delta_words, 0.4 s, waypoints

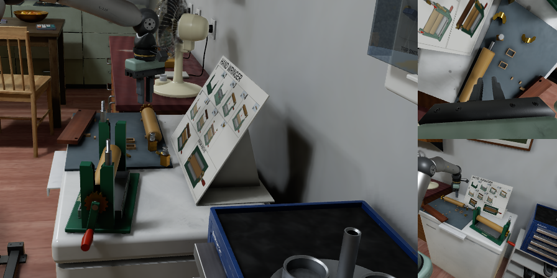R -163 432 1442, 1 100 1, -72 1 -69, 19. Base. Camera 563, 2 36 93, 100 -6 0

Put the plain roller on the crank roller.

R right 8 down 17 away 65 cw 27 tipleft 1 open 47 B500500500
